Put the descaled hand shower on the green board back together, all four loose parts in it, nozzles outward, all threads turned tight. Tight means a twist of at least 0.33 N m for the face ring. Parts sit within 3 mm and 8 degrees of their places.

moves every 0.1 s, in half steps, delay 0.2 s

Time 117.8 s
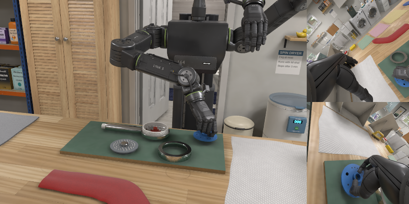C519 R545600465500600500548500412011t515523591i515554592m505538553r492534548l482535543e469543523 L569528462500600500516500599081t513510603i518411604m503410605r489410602l476412586e636489528

R396478521500576500500r500501499
R384492525498584501500e447494528
R383500526498588501500e456476523
R383502526498588501500e467452520 Le496496497
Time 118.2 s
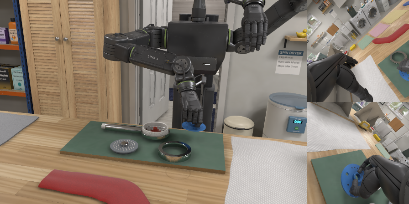C519 R531595468500600501514500401011t515523591i515554592m505538553r491535547l482535543e461540527 L569528462500600500516500599081t513510603i518411604m503410605r489410602l476412586e636489528

R390504522501584502500e477438517
R400504521501576502500e490440510
R418502516501562502500e498448505
R439500512501546502500e502456504
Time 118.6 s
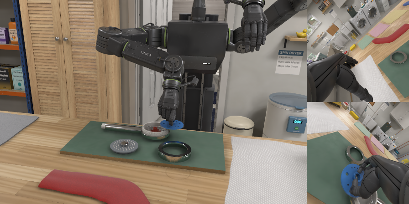C519 R513596471501600500469500405011t515523591i515554592m505538553r492535547l482535543e456532530 L569528462500600500516500599081t513510603i518411604m503410605r489410602l476412586e636489528

R460500510501528502500e504468503
hold
hold
hold
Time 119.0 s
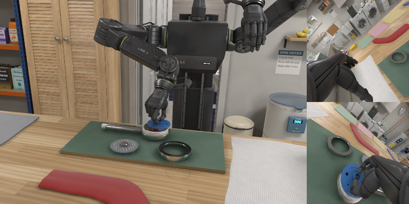C519 R505597473501600500451501413011t515523591i515554592m505538553r492535547l482535543e456526531 L569528462500600500516500599081t513510603i518411604m503410605r489410602l476412586e636489528

hold
hold
R496500502498502501500
R492498502498504501500e504492498
R489498501498506501500e506484499
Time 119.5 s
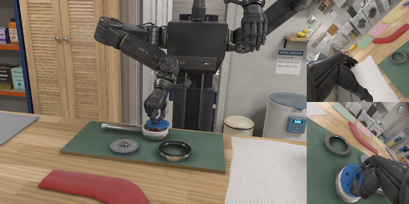C519 R505596473500600500450500413011t515523591i515554592m505538553r492535547l482535543e456526531 L569528462500600500516500599081t513510603i518411604m503410605r489410602l476412586e636489528

R488498499498508501500e508482498
R491500500e506488499
Re504490500
hold
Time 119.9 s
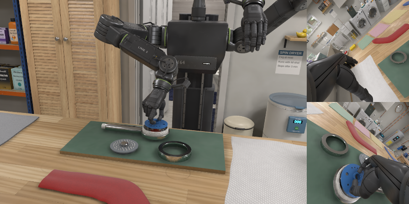C519 R503597472500600500447499415011t515523591i515554592m505538553r492535547l482535543e457523531 L569528462500600500516500599081t513510603i518411604m503410605r489410602l476412586e636489528

hold
R499498503
hold
Rt499507497r500501500
R499502503501500497500
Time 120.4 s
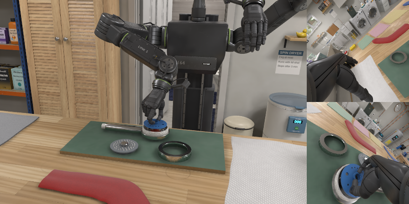C519 R503597472499600500446499416011t515523591i515554592m505538553r492535547l482535543e457522531 L569528462500600500516500599081t513510603i518411604m503410605r489410602l476412586e636489528

R502506504501498493500
R502510504
R500512504
R499514503
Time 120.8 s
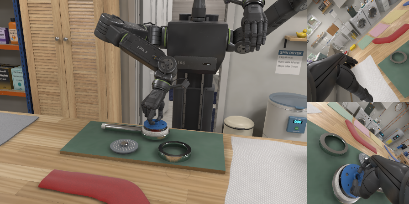C519 R503597473502600500447501415011t514523591i515554592m505538553r492536547l482535543e456523532 L569528462500600500516500599081t513510603i518411604m503410605r489410602l476412586e636489528

R499514503
R501514502
R501514502
R501514502
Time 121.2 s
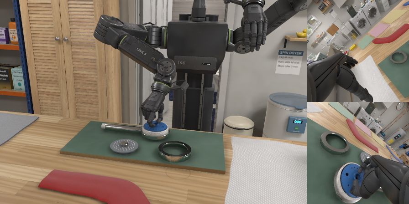C519 R503600473503600500447501415011t514523591i515554592m505538553r492536547l482535543e456525531 L569528462500600500516500599081t513510603i518411604m503410605r489410602l476412586e636489528

R499516503
hold
hold
R499498503
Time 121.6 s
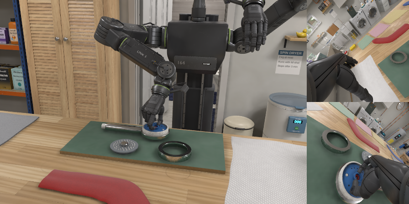C519 R503602473503600500447501415011t514523591i515554592m505538553r492536547l482535543e456526531 L569528462500600500516500599081t513510603i518411604m503410605r489410602l476412586e636489528

hold
hold
hold
hold
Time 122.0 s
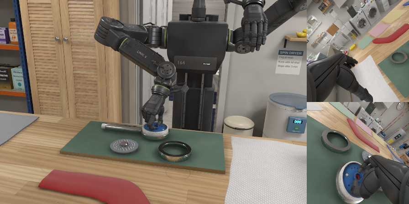C519 R503602473502600500447501415011t514523591i515554592m505538553r492536547l482535543e456526531 L569528462500600500516500599081t513510603i518411604m503410605r489410602l476412586e636489528

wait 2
R499496503
R499494503498504496500
R499494503494510492500
R499496503492512489500
R499504503493510490500
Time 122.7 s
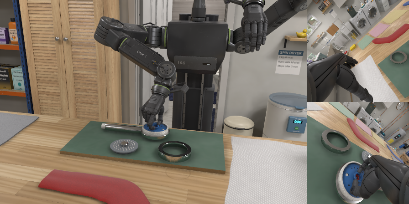C519 R503601473503600499446501416011t514523591i515554592m505538553r492536547l482535543e456526531 L569528462500600500516500599081t513510603i518411604m503410605r489410602l476412586e636489528

R499508503
R499510503
hold
R499498503
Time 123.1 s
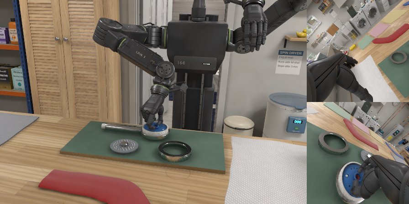C519 R504602473508600496442501418011t513523590i515554592m505538553r492536547l482535543e455527532 L569528462500600500516500599081t513510603i518411604m503410605r489410602l476412586e636489528

hold
hold
hold
hold
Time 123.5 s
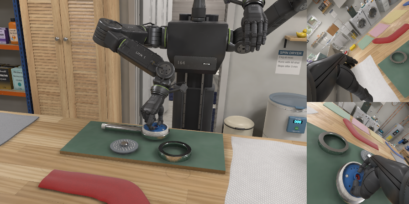C519 R504602473508600496442501418011t513523590i515554592m505538553r492536547l482535543e455528532 L569528462500600500516500599081t513510603i518411604m503410605r489410602l476412586e636489528

hold
Rt502507498i501490495
R501500502
R503500501
R504500503500496500500
R502500504
R500500504500498500500
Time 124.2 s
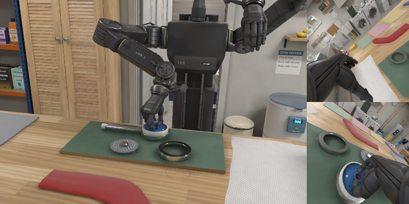C519 R504602473508600496442501418011t514523591i514554592m505538553r492536547l482535543e455528532 L569528462500600500516500599081t513510603i518411604m503410605r489410602l476412586e636489528

R498500505500504500500
R497500504500508500500
R496502502
R497502499500502500500
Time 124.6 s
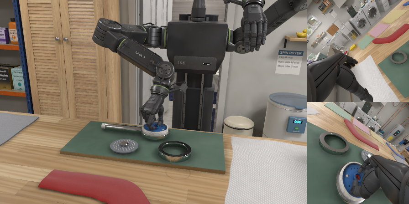C519 R504602473508600496443501418011t514523591i515554592m505538553r492536547l482535543e455528532 L569528462500600500516500599081t513510603i518411604m503410605r489410602l476412586e636489528

R497502499500496500500
R499502498500494500500
R502502499500494500500
R503502501500500500500
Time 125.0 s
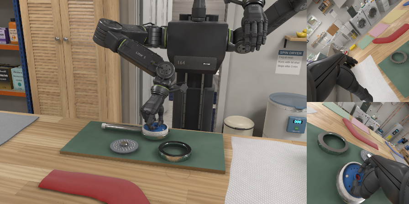C519 R503602473508600496442501418011t514522591i515554592m505538553r492536547l482535543e454528532 L569528462500600500516500599081t513510603i518411604m503410605r489410602l476412586e636489528

R503502501500504500500
R501502502
hold
R499502503500500500500
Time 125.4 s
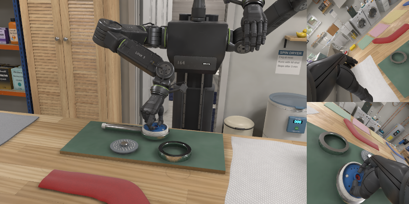C519 R504602472508600496442501418011t514522591i515554591m505538553r492536547l482535543e455528532 L569528462500600500516500599081t513510603i518411604m503410605r489410602l476412586e636489528

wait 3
R501504502
R501506502
R501508502
R499510503
hold
